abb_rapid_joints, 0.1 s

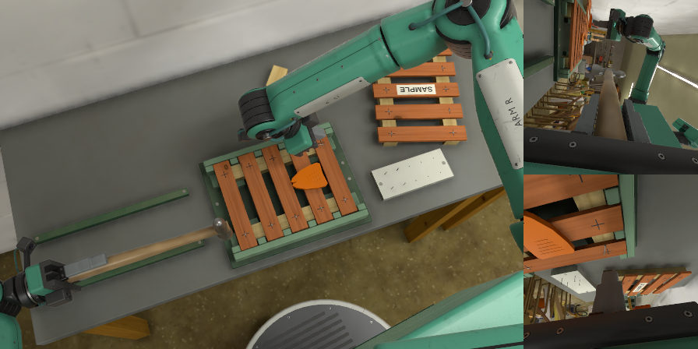R joints 97 15 -127 95 -88 92 -3, 537 -176 100, -11 -60 -79, 98 -18 0, 0. L joints 11 52 -21 86 148 -89 -9, 472 314 143, -13 -99 8, 2 8 100, 32. Torso joints 721. Base. Camera 198 132 1060, 30 -16 -94, -45 -89 0
T_ROB_R: MoveAbsJ [97.2,15.5,-126.7,94.8,-87.9,92.4,-3.4], vmax, fine, tool0;
T_ROB_R: g_MoveTo 0.0;
T_ROB_L: MoveAbsJ [10.5,52.3,-21.2,85.7,148.2,-88.9,-9.1], vmax, fine, tool0;
T_ROB_L: g_MoveTo 31.9;
Set_torso [720.6];
Set_base [0.0,0.0,0.0];

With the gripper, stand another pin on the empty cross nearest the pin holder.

T_ROB_R: MoveAbsJ [96.3,15.5,-126.6,93.2,-86.8,92.6,-2.0], vmax, fine, tool0;
T_ROB_R: g_MoveTo 14.0;
T_ROB_L: MoveAbsJ [10.4,51.7,-21.0,85.2,149.1,-89.4,-9.2], vmax, fine, tool0;
T_ROB_L: g_MoveTo 0.3;
Set_base [-0.1,-0.1,0.0];
